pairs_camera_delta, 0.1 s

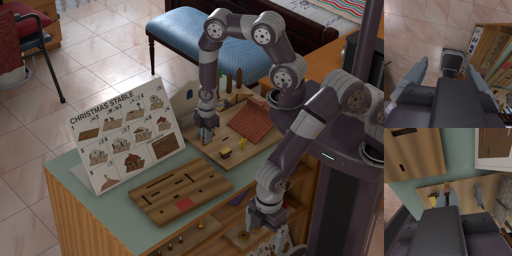R 54 40 2264, 0 78 62, -63 -48 61, 11. L 198 295 1616, 0 79 62, -66 -46 59, 94. Base. Camera 1523, 0 -79 -62

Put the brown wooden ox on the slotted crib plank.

R: position x=-32 y=+26 z=-34 rotation rx=-0.5 ry=+0.0 rz=+0.5 grip=-11 | L: position x=+0 y=+0 z=+0 rotation rx=+0.1 ry=-0.1 rz=+0.1
